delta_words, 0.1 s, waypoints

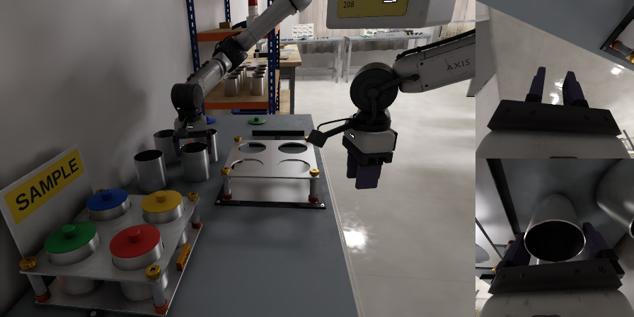R -160 375 885, 0 100 0, -99 0 -11, 87. L 224 293 517, 0 100 0, -5 0 100, 32. Base. Camera 471, -2 42 91, 100 5 0

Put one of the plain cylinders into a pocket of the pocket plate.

R right 1 up 16 away 1 close 12 L right 0 B500500500
